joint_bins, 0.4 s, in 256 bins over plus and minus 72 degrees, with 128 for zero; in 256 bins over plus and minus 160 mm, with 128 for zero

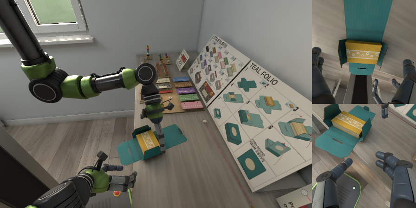R joints -35 -45 115 47 -38 39, 265 -68 840, 73 25 -64, 51 -82 27, 54, tips 0 -36 145, 12 35 146, -12 35 146. L joints -17 -5 105 39 -88 116, 400 44 867, -9 -1 -100, 8 -100 0, 126, tips 0 97 131, 12 -96 133, -12 -96 133. Torso joints 703. Base. Camera 295 -342 1346, 24 74 -63, 94 -33 -3

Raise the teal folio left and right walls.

128 128 128 128 128 128 110 128 128 128 128 128 128 128 128 128 128 128 119 129 135 122 255 128 120 134 128 136 133 128 137 133 128 128 128 128
